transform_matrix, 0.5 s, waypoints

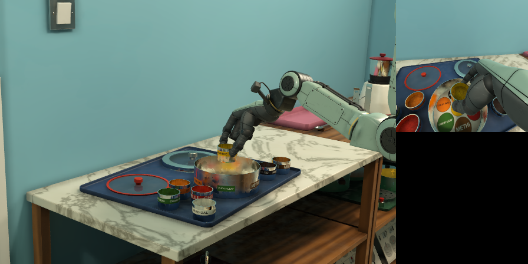R 578 17 122, 20 45 -87, 91 -41 0, 32, tips 20 21 149, 20 91 150, 8 54 76, -14 52 68. Base. Camera -486 1218 566, 68 -69 -24, -71 -71 3
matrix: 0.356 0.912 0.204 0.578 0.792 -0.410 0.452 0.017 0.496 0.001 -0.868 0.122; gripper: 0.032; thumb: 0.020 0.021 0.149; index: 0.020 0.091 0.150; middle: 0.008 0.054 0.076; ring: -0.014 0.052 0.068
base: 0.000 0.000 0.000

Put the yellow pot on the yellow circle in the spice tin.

matrix: 0.357 0.912 0.202 0.575 0.796 -0.410 0.445 0.020 0.489 0.002 -0.872 0.085; gripper: 0.017; thumb: 0.022 0.043 0.145; index: 0.023 0.069 0.146
